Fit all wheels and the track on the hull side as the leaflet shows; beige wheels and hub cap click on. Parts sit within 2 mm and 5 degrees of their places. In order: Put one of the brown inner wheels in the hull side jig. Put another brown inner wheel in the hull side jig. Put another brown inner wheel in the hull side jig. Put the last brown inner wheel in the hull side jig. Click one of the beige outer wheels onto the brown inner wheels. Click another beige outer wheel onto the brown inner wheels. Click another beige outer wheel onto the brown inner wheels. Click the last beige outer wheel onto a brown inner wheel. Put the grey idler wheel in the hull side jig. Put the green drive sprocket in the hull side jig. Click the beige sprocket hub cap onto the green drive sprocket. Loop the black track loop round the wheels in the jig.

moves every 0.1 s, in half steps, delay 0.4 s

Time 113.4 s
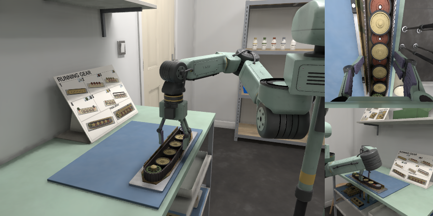C517 R508588439500600500593500464077e582528491

R500438500e500482492
R500450500
R500464500
R500482500
hold
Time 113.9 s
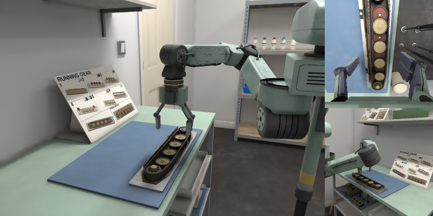C517 R508573439499600500593501464107e583522489

hold
hold
hold
hold
hold
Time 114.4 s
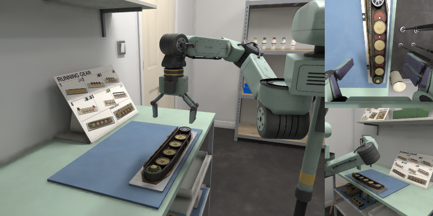C517 R508569439500600500593500464119e583520488

hold
hold
hold
hold
hold
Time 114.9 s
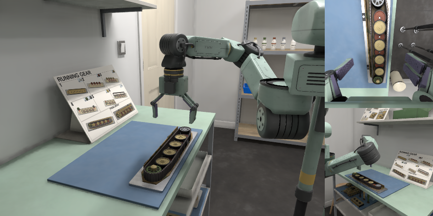C517 R508569439500600500593500464120e583520488

done
